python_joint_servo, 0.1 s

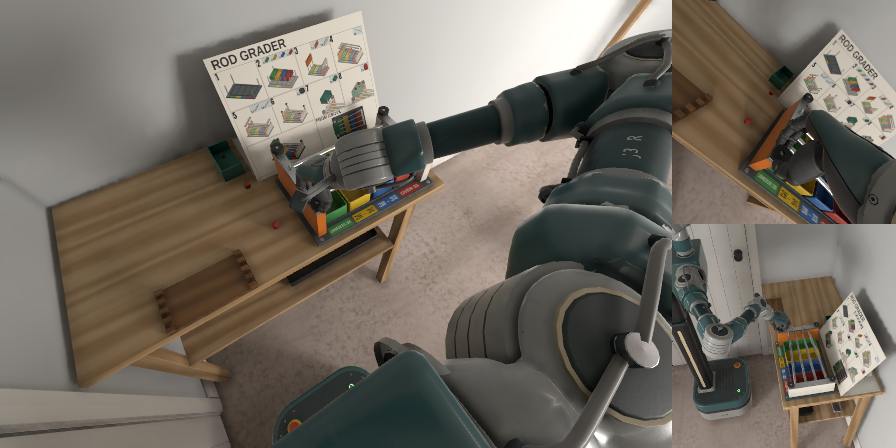R joints 97 73 -119 134 -141 56 -108, 432 -195 134, 0 1 -100, 99 14 0, 21, tips 15 28 124, 23 64 124, 6 65 125, -10 40 58, -21 41 53. Torso joints 706. Base. Head -32 59. Camera 109 -41 632, 44 -27 -85, -53 -85 0
arm.servo_j([1.689, 1.270, -2.078, 2.346, -2.469, 0.970, -1.883])
arm.gripper.move(0.021)
arm.move_thumb(0.015, 0.028, 0.124)
arm.move_index(0.023, 0.064, 0.124)
arm.move_middle(0.006, 0.065, 0.125)
arm.move_ring(-0.010, 0.040, 0.058)
arm.move_little(-0.021, 0.041, 0.053)
torso.move(0.706)
base.move(0.000, 0.000, 0.000)
head.move(-0.559, 1.022)

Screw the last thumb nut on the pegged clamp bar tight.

arm.servo_j([1.607, 1.122, -2.000, 2.372, -2.522, 1.353, -1.386])
arm.gripper.move(0.006)
arm.move_thumb(0.016, 0.047, 0.118)
arm.move_index(0.022, 0.057, 0.122)
arm.move_middle(0.006, 0.057, 0.122)
arm.move_ring(-0.010, 0.041, 0.057)
arm.move_little(-0.021, 0.041, 0.052)
